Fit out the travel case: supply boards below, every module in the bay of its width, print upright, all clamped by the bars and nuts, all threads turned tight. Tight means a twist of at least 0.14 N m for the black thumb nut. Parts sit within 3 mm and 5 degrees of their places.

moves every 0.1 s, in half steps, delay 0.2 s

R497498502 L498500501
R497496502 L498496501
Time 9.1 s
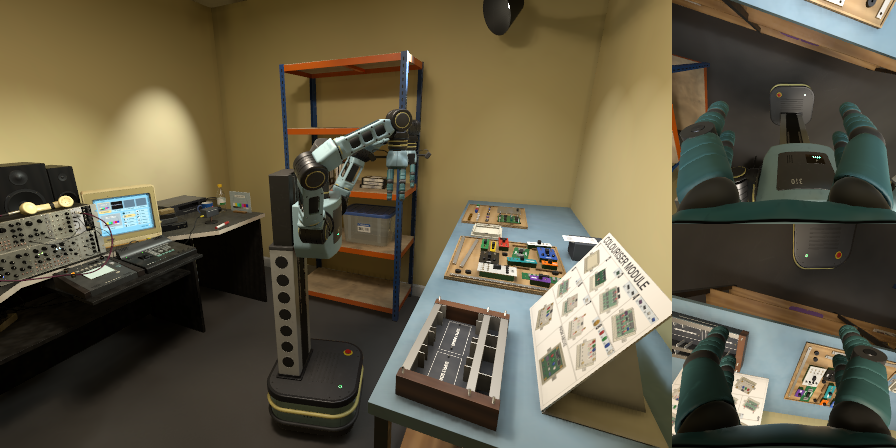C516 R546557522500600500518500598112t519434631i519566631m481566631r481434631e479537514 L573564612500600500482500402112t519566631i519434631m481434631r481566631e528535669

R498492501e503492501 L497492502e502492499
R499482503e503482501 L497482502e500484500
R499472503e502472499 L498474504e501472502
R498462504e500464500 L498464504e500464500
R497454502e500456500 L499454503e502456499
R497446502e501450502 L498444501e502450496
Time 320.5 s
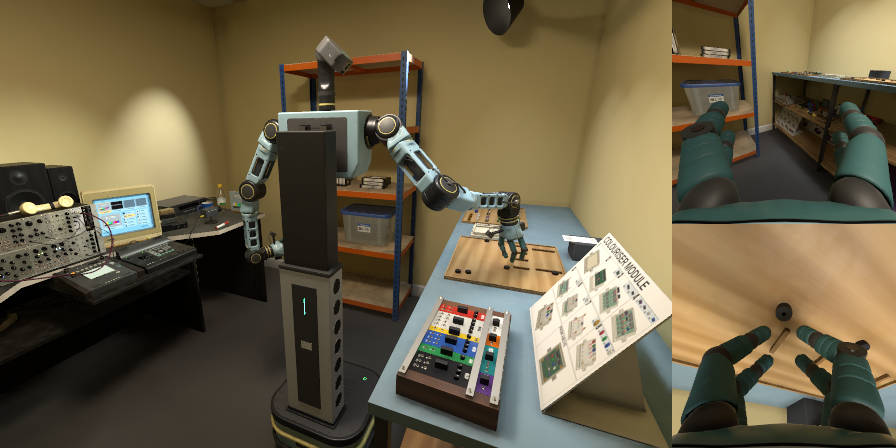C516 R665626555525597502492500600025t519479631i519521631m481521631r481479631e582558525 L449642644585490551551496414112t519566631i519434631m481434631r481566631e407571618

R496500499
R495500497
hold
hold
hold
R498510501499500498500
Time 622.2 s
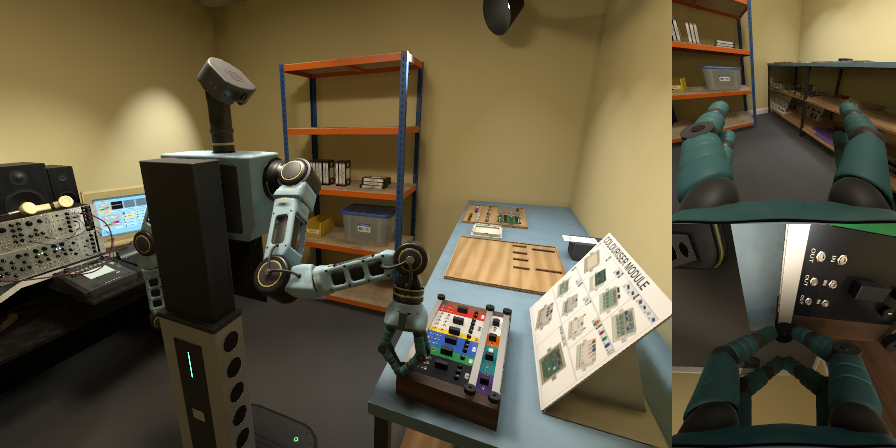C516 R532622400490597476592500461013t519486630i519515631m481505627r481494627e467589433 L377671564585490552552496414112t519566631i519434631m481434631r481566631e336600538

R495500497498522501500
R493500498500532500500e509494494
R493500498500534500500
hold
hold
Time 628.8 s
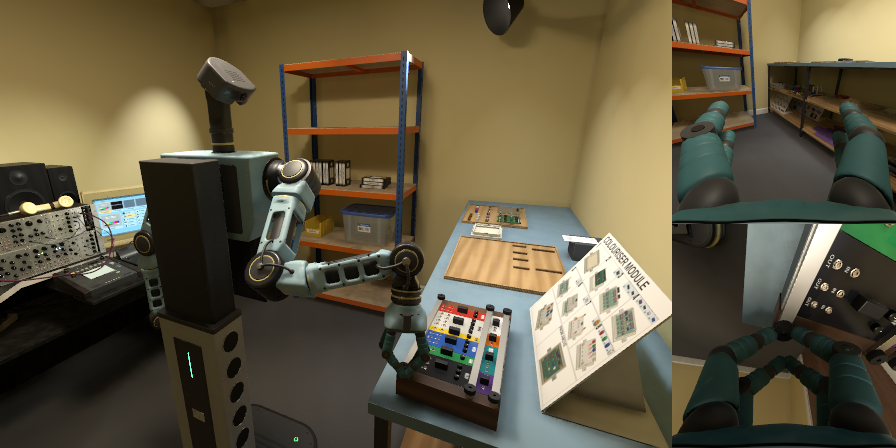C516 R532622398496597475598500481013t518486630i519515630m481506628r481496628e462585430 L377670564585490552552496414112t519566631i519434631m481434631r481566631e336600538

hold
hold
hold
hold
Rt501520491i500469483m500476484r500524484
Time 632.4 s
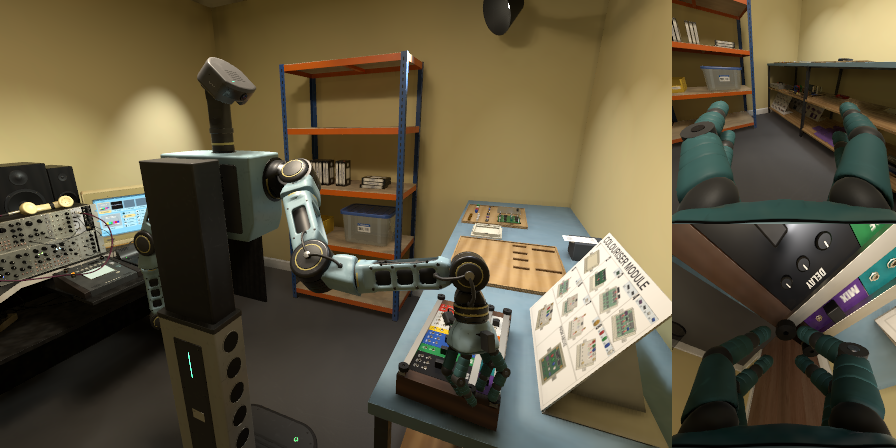C516 R562622382506597475597500524026t519479631i519521631m481520630r481479631e488577424 L377670564585490552552496414112t519566631i519434631m481434631r481566631e336600538

hold
R501500504
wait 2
Rt500505500i500490500m500495500r500509500
hold
Rt500505500i500496500m500495500r500504500
R499498502t500505500i500502500m500495500r500504500
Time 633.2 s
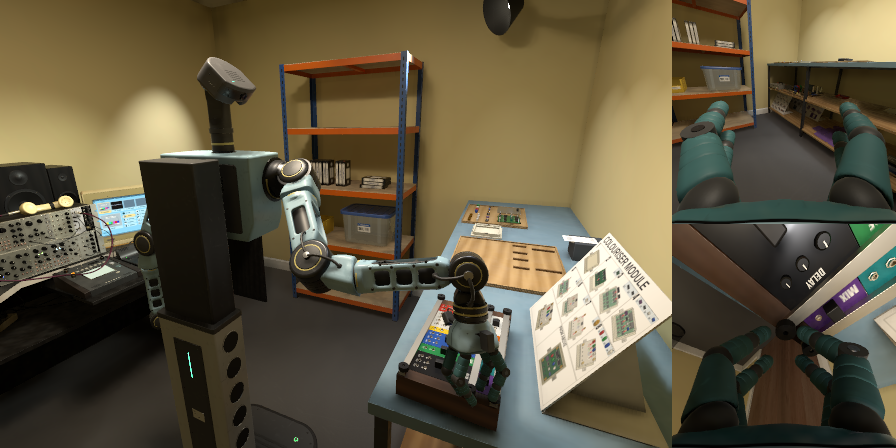C516 R562622383506597475597500524019t519483631i519517631m481518631r481485631e488577424 L377670564585490552552496414112t519566631i519434631m481434631r481566631e336600538

Rt500501500m500495500
Rt500507497i500485495m500489496r500511496
Rt500514493i500472487m500479489r500521489
Rt500521489i500463480m500472482r500529482
R499498502500502500500i500466480m500478485r500523485
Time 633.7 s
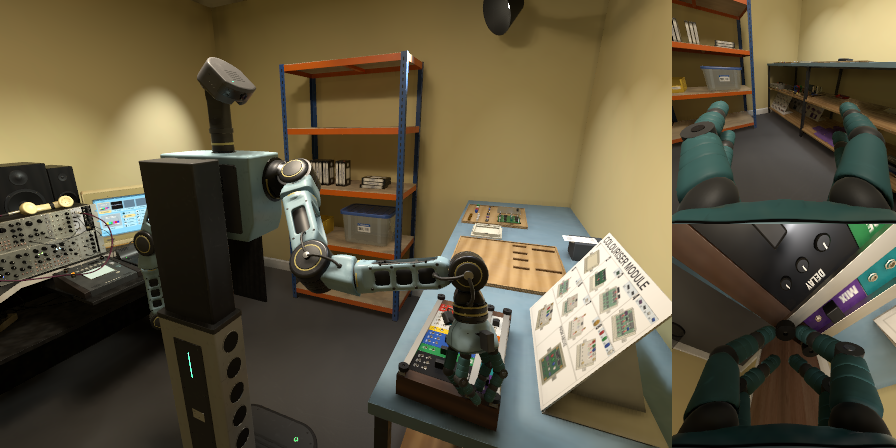C516 R562622383506597475597500524015t519485631i519516631m481507628r481494628e488577424 L377670564585490552552496414112t519566631i519434631m481434631r481566631e336600538

R497496503500510500500i500466481m500478486
R496496501499518498500
R494496502499526498500i500466480
R494496502500530500500
R494496502500532500500t500516493i500472486m500484491r500516491
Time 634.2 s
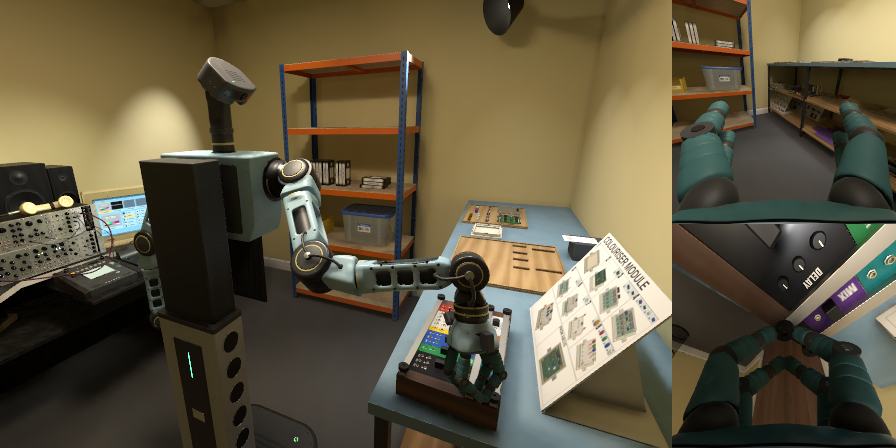C516 R562622382505597474598500518013t519486630i519515631m481506628r481496627e488577424 L377670564585490552552496414112t519566631i519434631m481434631r481566631e336600538

R494496502500528500500t500509497i500481493m500493497r500507497
Rt500510496i500481492r500508496
Rt501512495i500478490m500489494r500511494
Rt501509497i500482493m500493497r500507497
Rt501512496i500479491m500490495r500510495
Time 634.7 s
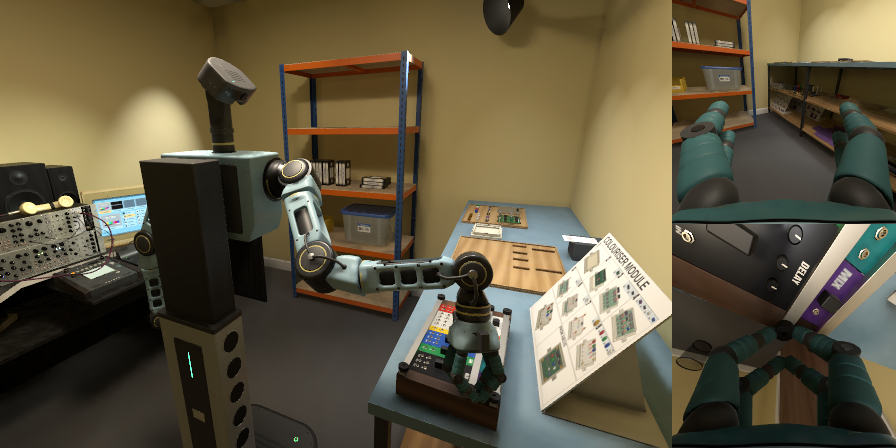C516 R561622383501597474600499499014t518485630i519515631m481507628r481495628e490578425 L377670564585490552552496414112t519566631i519434631m481434631r481566631e336600538

Rt500514494i500476488m500487493r500513493
Rt500516493i500473486m500484491r500516491
R499498502500502500500t500518492i500470484m500481489r500519489
R497498503500510500500t501520491i500467482m500479487r500521487
R496496501500518500500t501521489i500466480m500478485r500522485
R494496502500524500500t501515493i500474487m500485492r500514492
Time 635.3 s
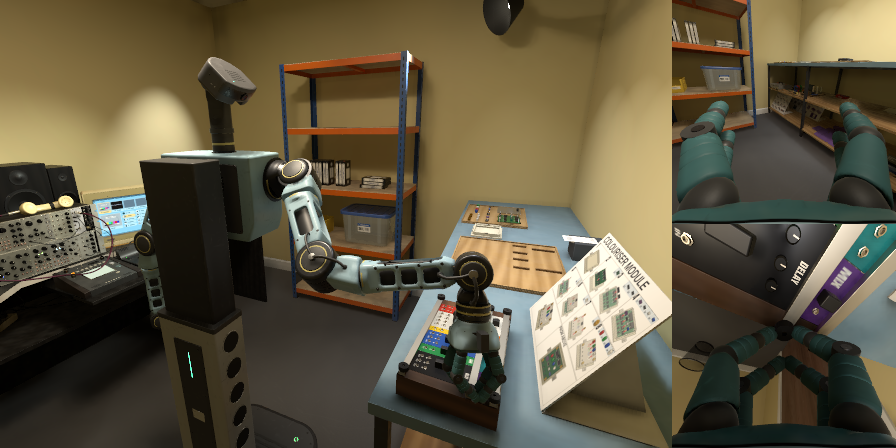C516 R561622383500597474600499498013t518486631i519515631m481506628r481496628e491578425 L377670564585490552552496414112t519566631i519434631m481434631r481566631e336600538

R494496502500524500500t500512495i500478490m500489494r500511494
R497496503500518500500t500514494i500475487m500486492r500514492
Rt500517492i500472485m500483490r500517490
Rt501519491i500469483m500480488r500519488
Rt501521490i500466481m500477486r500522486
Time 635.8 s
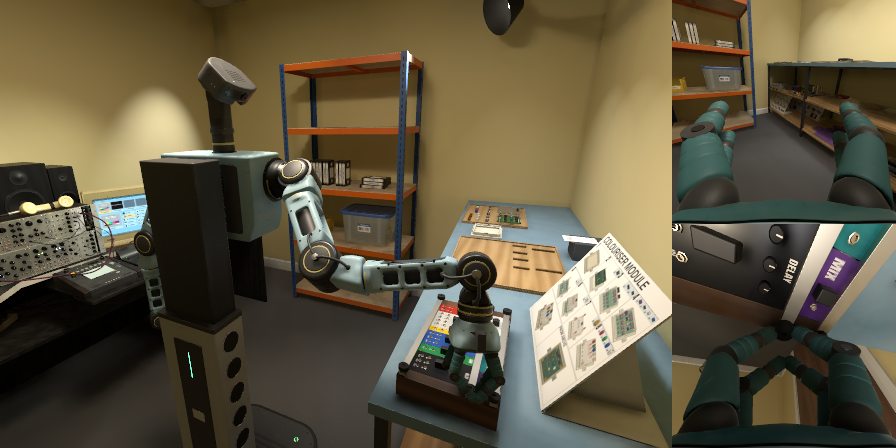C516 R561622383496597474599499483013t518486630i519515631m481506628r481496628e492578426 L377670564585490552552496414112t519566631i519434631m481434631r481566631e336600538

hold
hold
Rm500478486
hold
R496494501
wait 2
R497494503
R495494504500502500500
R495494504500510500500
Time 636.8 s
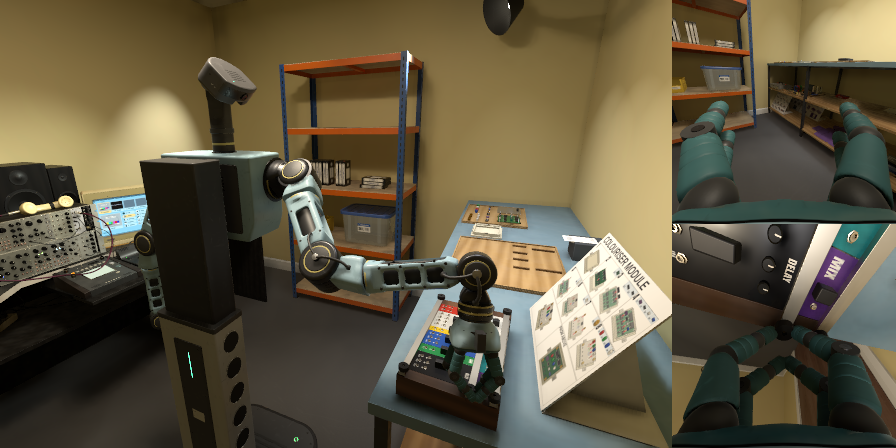C516 R561622383496597474599499483013t519486630i519515631m481506628r481496628e492578426 L377670564585490552552496414112t519566631i519434631m481434631r481566631e336600538

R495494504500518500500
R493494504500530500500
R493494504500538500500
R493494504500542500500
R491494505502544499500t500520490i499466480
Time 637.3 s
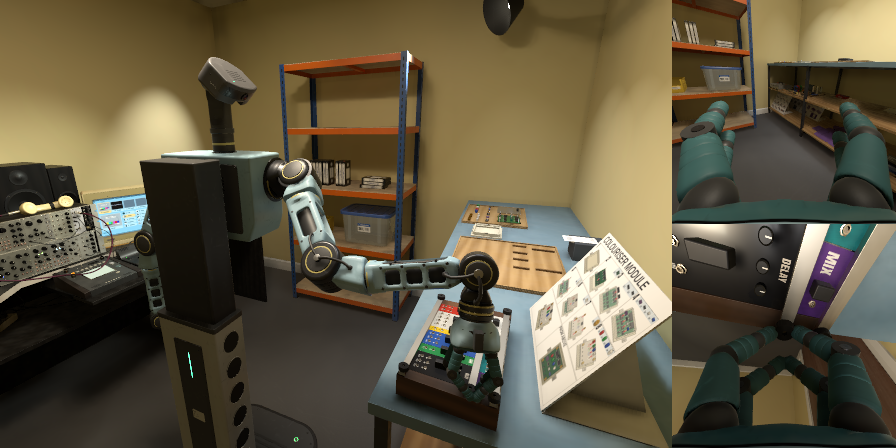C516 R560622383492597475594499466013t518486630i519515631m481506628r481496628e494578426 L377670564585490552552496414112t519566631i519434631m481434631r481566631e336600538

R491494505502544499500
R491494505500546500500
R493494506500546500500
R493494506500546500500
R493494506500544500500
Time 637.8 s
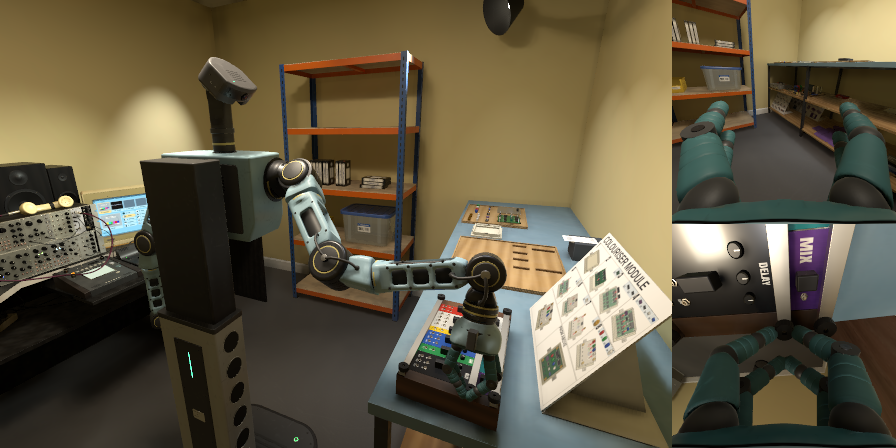C516 R559622383484597480578500438013t518486630i519515631m481506628r481496628e498578428 L377670564585490552552496414112t519566631i519434631m481434631r481566631e336600538

R493494506500544500500
R493494506500544500500
R493494506500546500500
R493494506500546500500
R494494508500544500500
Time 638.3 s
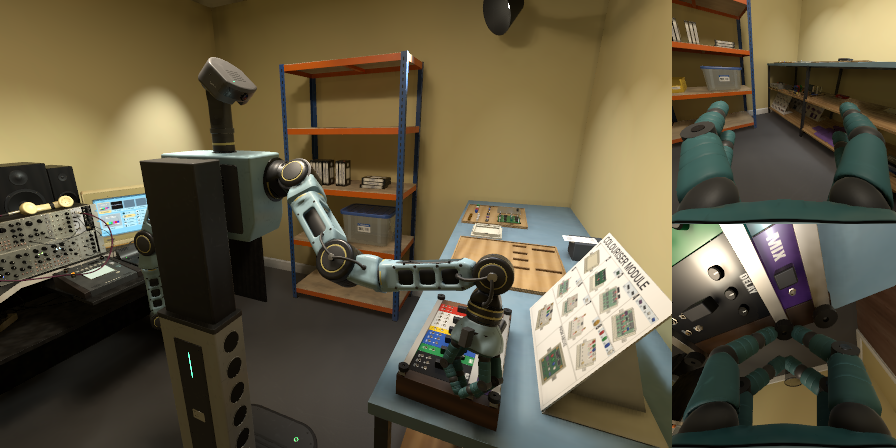C516 R558622384479597485557500418013t518486630i519515631m481506628r481496628e503577430 L377670564585490552552496414112t519566631i519434631m481434631r481566631e336600538

R494494508500544500500
R496494507500542500500
R495494505500530500500
Ri499466480
Ri499466480
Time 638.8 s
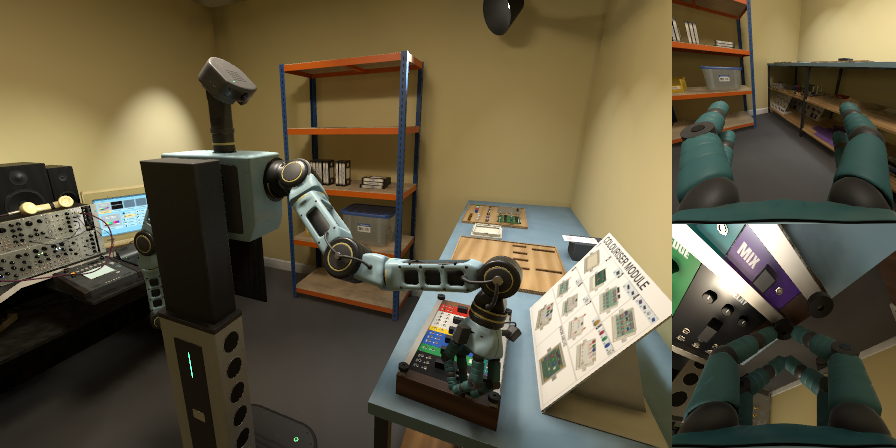C516 R557622386475597492530500405013t518486630i519515631m481506628r481496628e506576431 L377670564585490552552496414112t519566631i519434631m481434631r481566631e336600538

Ri499466480
Ri499466480
Ri499466480
R497498503i499466479
Ri499466479
Ri499466480
Ri498466480
Rt501518491i499469482m500480487r500520487
Rt500508497i499485494m500490495r500509495
Rt500499500i500501500m500501500r500499500
Rt500498500i500503500m500504500r500496500
Rt500496500i500504500m500505500r500495500
